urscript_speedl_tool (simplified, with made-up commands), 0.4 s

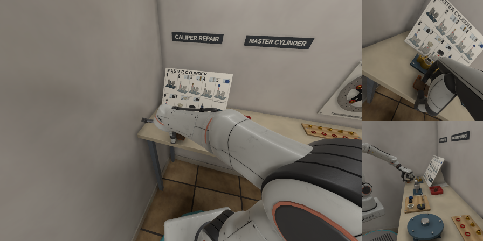R -23 551 508, 2 100 3, 31 -4 95, 16, tips 24 39 155, 24 91 157, 9 63 90, -14 60 80, -31 59 73. Camera 561, 0 65 76, 100 0 0

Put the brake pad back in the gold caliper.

speedl(in_tool([0.000, 0.000, -0.021, 0.00, 0.00, 0.00]), a=5)
rq_move(252)
set_thumb([0.000, 0.000, 0.000])
set_index([0.000, 0.000, 0.000])
set_middle([0.000, 0.000, 0.000])
set_ring([-0.002, 0.004, -0.002])
set_little([0.000, 0.000, 0.000])
